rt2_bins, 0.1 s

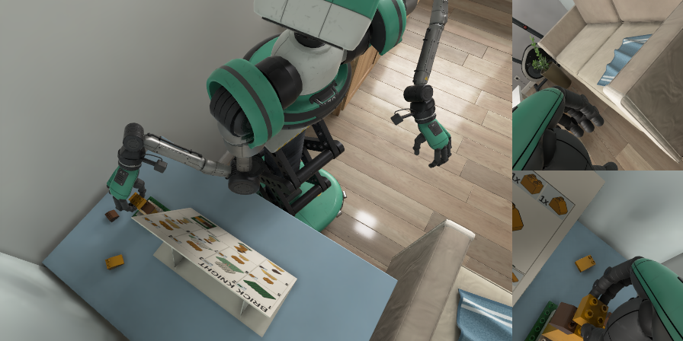R -99 -525 881, 0 1 -100, 27 -96 -1, 26, tips 15 27 124, 23 68 125, 7 68 125, -10 42 56, -22 42 51. L 352 269 814, 16 -3 -99, -98 9 -17, 46, tips 15 -17 124, 21 -77 125, 4 -78 125, -12 -78 122, -27 -80 109. Base. Camera 439 -468 1782, -38 27 -89, 64 77 -4

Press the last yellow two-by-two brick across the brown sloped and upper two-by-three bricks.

0 128 128 128 128 128 128 225 128 128 128 128 128 128 128 128 128 128 128 128 128 128 128 128 128 128 128 128 128 133 128 128 128 128 128 128 128 128 128 128 128 128 128 128 128 128 128 128
